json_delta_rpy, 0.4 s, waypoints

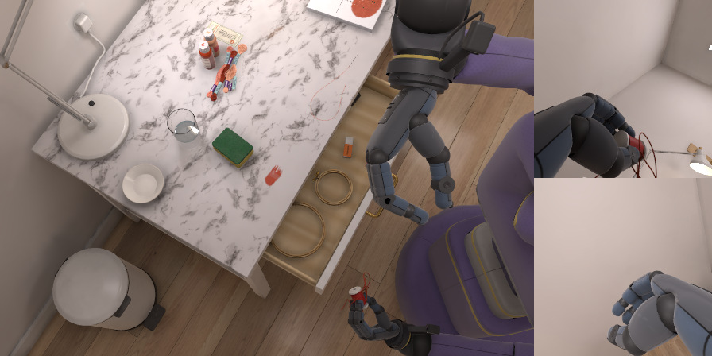R 514 -22 1478, -23 89 -40, 97 18 -16, 13, tips 17 26 106, 26 55 107, 7 55 107. L 527 11 852, 24 -89 38, -84 -39 -38, 8, tips 19 -27 105, 26 -50 106, 7 -50 106. Camera 675 90 1976, -2 -34 -94, -97 25 -7

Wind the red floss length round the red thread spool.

{"right": {"position": {"x": -0.1, "y": 0.0, "z": -0.1}, "thumb": {"thumb_x": 0.1, "thumb_y": 0.0, "thumb_z": 0.0}, "middle": {"middle_x": 0.0, "middle_y": -0.1, "middle_z": -0.1}}, "left": {"position": {"x": 0.1, "y": -0.1, "z": 0.2}, "rotation": {"roll": 0.1, "pitch": 0.0, "yaw": 0.0}, "grip": 0.00, "thumb": {"thumb_x": -1.6, "thumb_y": -13.0, "thumb_z": -4.0}, "index": {"index_x": 0.0, "index_y": 10.4, "index_z": -4.8}, "middle": {"middle_x": 0.0, "middle_y": 6.0, "middle_z": -2.9}}}
